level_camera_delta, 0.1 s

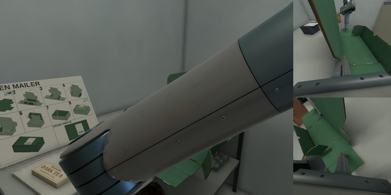R 346 362 947, -46 84 -29, -7 29 95, 0. L 92 365 749, 57 53 62, 75 -4 -66, 3. Base. Camera 1161, 0 24 97, 100 -1 0

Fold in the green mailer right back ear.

R461494547496479505500 L500501500500500501497 B500500500
